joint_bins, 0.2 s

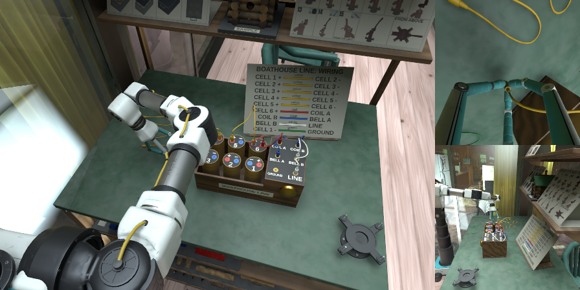R joints 85 8 -105 65 -106 93 -41, 583 -48 50, 8 -43 -90, 17 -88 44, 8, tips 0 -11 199, 8 4 199, -9 7 199. Torso joints 450. Base. Camera -65 -389 992, 60 14 -78, 19 -98 -3

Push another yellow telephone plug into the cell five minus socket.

129 139 135 136 134 122 124 0 128 128 128 128 128 128 128 128 128 128 128 128 128
